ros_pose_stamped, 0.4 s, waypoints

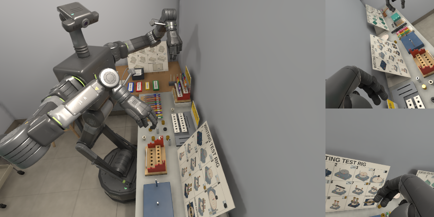R 401 -260 433, 10 7 -99, 95 -29 8, 39, tips 15 20 125, 24 74 125, 7 74 125, -10 40 66, -21 39 60. L 396 218 488, 0 -5 -100, -48 88 -4, 13, tips 15 -33 125, 23 -61 126, 6 -61 125, -10 -40 66, -21 -39 60. Base. Camera 599 -689 928, -21 71 -67, 97 25 -4
right_pose: {position: {x: 0.4007, y: -0.2604, z: 0.4325}, orientation: {x: 0.800, y: 0.596, z: 0.061, w: 0.003}}
right_gripper: {position: 0.0386}
right_thumb: {thumb_x: 0.0150, thumb_y: 0.0204, thumb_z: 0.1246}
right_index: {index_x: 0.0238, index_y: 0.0739, index_z: 0.1253}
right_middle: {middle_x: 0.0066, middle_y: 0.0741, middle_z: 0.1254}
right_ring: {ring_x: -0.0097, ring_y: 0.0402, ring_z: 0.0658}
right_little: {little_x: -0.0211, little_y: 0.0387, little_z: 0.0597}
left_pose: {position: {x: 0.3962, y: 0.2180, z: 0.4881}, orientation: {x: 0.246, y: -0.969, z: 0.023, w: 0.008}}
left_gripper: {position: 0.0131}
left_thumb: {thumb_x: 0.0149, thumb_y: -0.0329, thumb_z: 0.1246}
left_index: {index_x: 0.0234, index_y: -0.0609, index_z: 0.1256}
left_middle: {middle_x: 0.0061, middle_y: -0.0610, middle_z: 0.1250}
left_ring: {ring_x: -0.0101, ring_y: -0.0400, ring_z: 0.0662}
left_little: {little_x: -0.0210, little_y: -0.0390, little_z: 0.0597}
base: {forward: 0.0000, left: 0.0000, turn_left: 0.000}

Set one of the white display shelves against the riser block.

right_pose: {position: {x: 0.4115, y: -0.1460, z: 0.3373}, orientation: {x: 0.743, y: 0.668, z: 0.047, w: 0.002}}
right_gripper: {position: 0.0424}
right_thumb: {thumb_x: 0.0150, thumb_y: 0.0184, thumb_z: 0.1245}
right_index: {index_x: 0.0238, index_y: 0.0757, index_z: 0.1252}
right_middle: {middle_x: 0.0066, middle_y: 0.0759, middle_z: 0.1254}
right_ring: {ring_x: -0.0098, ring_y: 0.0403, ring_z: 0.0657}
right_little: {little_x: -0.0209, little_y: 0.0386, little_z: 0.0598}
left_pose: {position: {x: 0.3969, y: 0.2189, z: 0.4875}, orientation: {x: 0.246, y: -0.969, z: 0.022, w: 0.008}}
left_gripper: {position: 0.0134}
left_thumb: {thumb_x: 0.0149, thumb_y: -0.0330, thumb_z: 0.1246}
left_index: {index_x: 0.0235, index_y: -0.0608, index_z: 0.1256}
left_middle: {middle_x: 0.0061, middle_y: -0.0616, middle_z: 0.1250}
left_ring: {ring_x: -0.0102, ring_y: -0.0405, ring_z: 0.0656}
left_little: {little_x: -0.0207, little_y: -0.0390, little_z: 0.0597}
base: {forward: -0.0002, left: -0.0001, turn_left: 0.000}
